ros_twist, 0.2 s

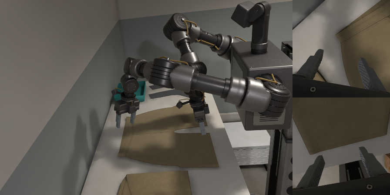R 290 23 138, -15 -1 -99, 1 -100 1, 69. L 652 35 189, 24 1 -97, -71 -68 -18, 69. Base. Camera 365 1159 867, 14 -89 -43, -99 -9 -11

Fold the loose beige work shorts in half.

right_twist: {linear: {x: -0.029, y: 0.069, z: -0.036}, angular: {x: 0.02, y: 0.04, z: 0.04}}
right_gripper: {position: 0.066}
left_twist: {linear: {x: 0.030, y: 0.007, z: -0.066}, angular: {x: -0.20, y: -0.12, z: 0.54}}
left_gripper: {position: 0.063}
cmd_vel: {linear: {x: 0.000, y: 0.000}, angular: {z: 0.00}}
